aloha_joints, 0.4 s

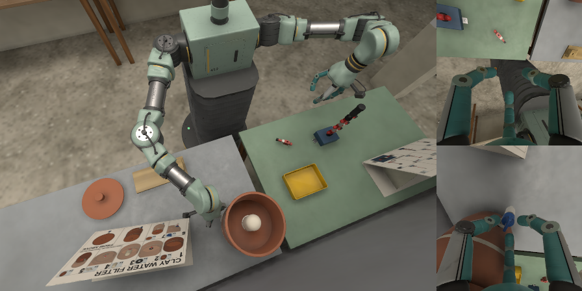R joints 86 28 -92 62 -120 92 34, 655 -216 120, 12 7 -99, -88 47 -7, 35, tips 0 -26 147, 21 12 146, -22 13 146. L joints 111 64 -79 110 -106 130 -41, 385 293 374, -4 -25 -97, 66 -74 16, 52, tips 0 34 147, 29 -17 147, -29 -17 146. Torso joints 323. Base. Camera 721 -236 1008, -36 14 -92, 30 95 3
[1.945, 1.111, -1.381, 1.928, -1.841, 2.273, -0.709, 0.36, 0.000, 0.034, 0.147, 0.029, -0.017, 0.147, -0.029, -0.017, 0.146, 1.497, 0.488, -1.600, 1.077, -2.087, 1.602, 0.601, 0.25, 0.000, -0.026, 0.147, 0.021, 0.012, 0.146, -0.022, 0.013, 0.146, 0.323, 0.000, 0.000, 0.000]

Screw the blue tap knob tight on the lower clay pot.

[1.945, 1.111, -1.380, 1.929, -1.841, 2.273, -0.708, 0.36, 0.000, 0.034, 0.146, 0.030, -0.017, 0.147, -0.029, -0.017, 0.146, 1.477, 0.533, -1.559, 1.114, -2.063, 1.563, 0.601, 0.26, 0.000, -0.027, 0.147, 0.023, 0.013, 0.146, -0.022, 0.013, 0.146, 0.323, 0.000, 0.000, 0.000]
